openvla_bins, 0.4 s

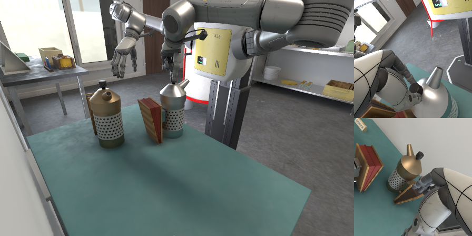R -221 -211 840, -4 88 47, -40 42 -82, 103, tips 9 -8 133, 25 111 135, 6 111 135, -11 111 131. L -15 -160 727, -2 88 48, 27 47 -84, 9, tips 16 -32 134, 17 -67 135, 7 -49 68, -12 -47 60. Camera 461, 4 -88 -47

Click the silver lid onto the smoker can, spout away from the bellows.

128 128 128 128 128 128 252 128 128 128 128 128 128 128 128 128 128 128 128 128 138 134 128 128 128 0 128 128 128 128 128 128 128 128 128 128 128 128
